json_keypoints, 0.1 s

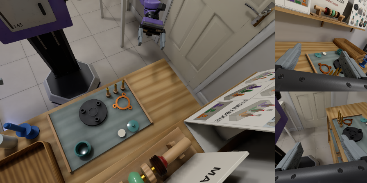R 352 -170 263, 2 92 -40, 100 1 5, 94. L 485 420 277, 85 -51 -11, -50 -86 13, 94. Camera 822 87 781, -29 29 -91, 49 86 12
{"right": {"points": [350.1, -279.6, 311.6, 295.0, -170.1, 260.3, 408.9, -169.3, 266.6]}, "left": {"points": [382.7, 481.7, 290.1, 456.7, 371.5, 284.4, 513.4, 469.3, 269.5]}}

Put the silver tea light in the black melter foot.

{"right": {"points": [350.3, -279.9, 311.3, 295.2, -170.4, 260.2, 409.0, -169.5, 266.4]}, "left": {"points": [460.2, 458.9, 262.0, 542.2, 354.5, 267.4, 591.6, 454.4, 243.2]}}
